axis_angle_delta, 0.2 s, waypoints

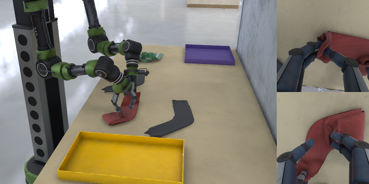R 527 -217 856, 8 6 -99, -74 -66 -10, 36, tips 0 -27 146, 12 26 146, -12 26 147. L 502 -74 858, 0 0 -100, 38 -93 0, 0, tips 0 7 144, 12 -7 147, -12 -8 147. Base. Camera 1097 -1425 1571, -35 83 -43, 92 38 0

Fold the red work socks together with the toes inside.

right position: -2.4 -2.5 2.5; rotation: -0.31 0.24 0.92 7.6; gripper: 5.0; thumb: 0.0 -0.7 0.0; index: 0.0 0.7 0.0; middle: 0.0 0.7 0.0
left position: 0.4 -1.6 0.9; rotation: 0.89 0.40 -0.24 2.1; thumb: 0.0 -2.0 -1.1; index: 0.0 1.8 -0.9; middle: 0.0 2.0 -1.1
base: 0.0 0.0 0.0
